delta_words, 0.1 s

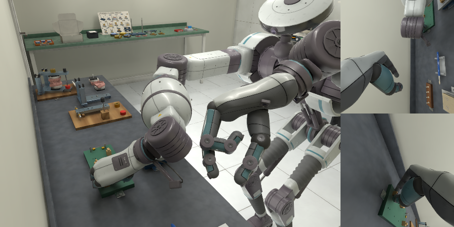R -179 491 572, -36 75 55, -89 -9 -45, 1, tips 21 43 153, 24 74 155, 9 54 86. L 90 263 333, -25 70 -67, 96 8 -27, 10, tips 21 -36 153, 23 -80 155, 9 -55 93. Base. Camera 527, 0 44 90, 100 0 0

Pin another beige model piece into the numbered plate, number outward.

R up 1 close 1t501507498i501493498m500500497 L close 1t500500500i500500500m500500500 B500500500
